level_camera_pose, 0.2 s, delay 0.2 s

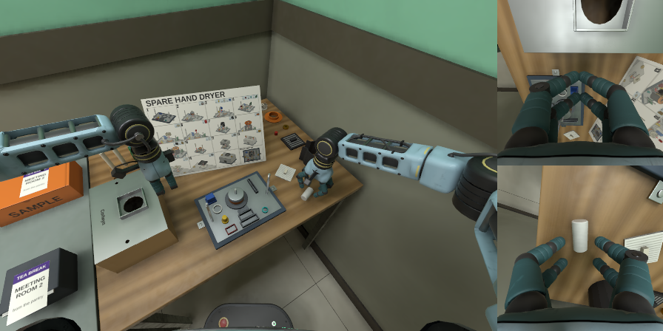R 229 601 391, 0 100 0, -75 0 66, 40, tips 19 -28 131, 19 28 131, -19 28 131, -19 -28 131. L -236 480 315, 0 100 -1, -49 1 87, 0, tips 19 5 130, 19 -8 131, -19 -6 130, -19 7 130. Base. Camera 1462, 0 78 63, 100 0 0
R557650348500600500425500566040t500500500i500500500m500500500r500500500 L441620329500600499451501587000t500500500i500500500m500500500r500500500 B500500500

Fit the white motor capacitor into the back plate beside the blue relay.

R557656348500600500425500566041 L441620329501600499451501587000t500498499i500503499m500503499r500497498
